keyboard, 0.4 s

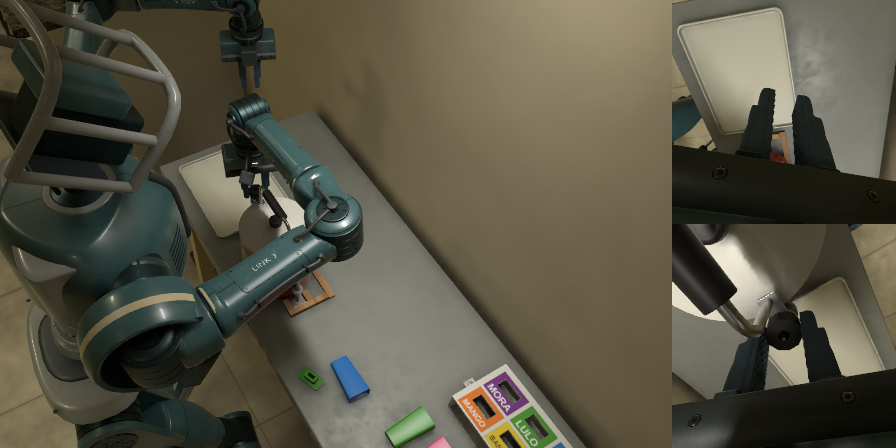R -120 1028 857, 0 100 0, -98 0 -21, 27. L -146 967 1113, 0 100 0, 99 0 14, 16. Base. Camera 1214, 3 80 60, 100 -4 0

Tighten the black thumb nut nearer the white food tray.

R> e22 z15
